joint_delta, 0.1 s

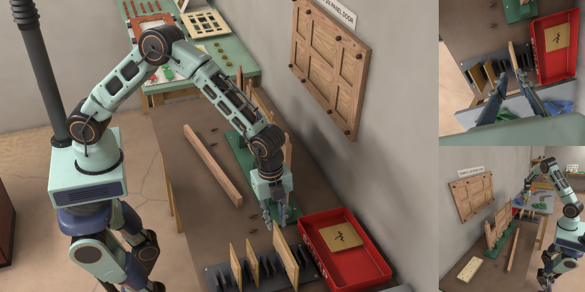R joints 21 40 -22 90 22 50 -145, 496 -332 982, 10 -2 -100, 99 6 10, 24. Torso joints 410. Base. Camera 199 -1180 1953, 14 77 -62, 98 -21 -5

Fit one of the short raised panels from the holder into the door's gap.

R512494485535465506489500 B500500500
